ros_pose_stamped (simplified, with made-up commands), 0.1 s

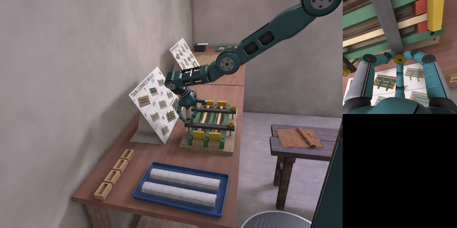R 550 57 88, 0 0 -100, 46 89 0, 22, tips 0 -19 152, 17 10 152, -17 10 152. Base. Camera -26 944 701, 54 -70 -47, -82 -57 -8
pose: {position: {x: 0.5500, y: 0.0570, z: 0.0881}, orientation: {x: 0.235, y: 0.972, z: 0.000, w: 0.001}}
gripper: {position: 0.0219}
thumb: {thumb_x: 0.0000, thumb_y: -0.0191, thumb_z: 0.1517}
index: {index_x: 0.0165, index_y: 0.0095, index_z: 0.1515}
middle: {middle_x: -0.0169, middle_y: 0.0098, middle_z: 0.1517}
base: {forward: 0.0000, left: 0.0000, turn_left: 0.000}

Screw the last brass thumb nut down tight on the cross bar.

pose: {position: {x: 0.5493, y: 0.0572, z: 0.0887}, orientation: {x: 0.233, y: 0.972, z: 0.000, w: 0.001}}
gripper: {position: 0.0070}
thumb: {thumb_x: 0.0000, thumb_y: 0.0029, thumb_z: 0.1392}
index: {index_x: -0.0110, index_y: -0.0065, index_z: 0.1320}
middle: {middle_x: 0.0106, middle_y: -0.0062, middle_z: 0.1322}
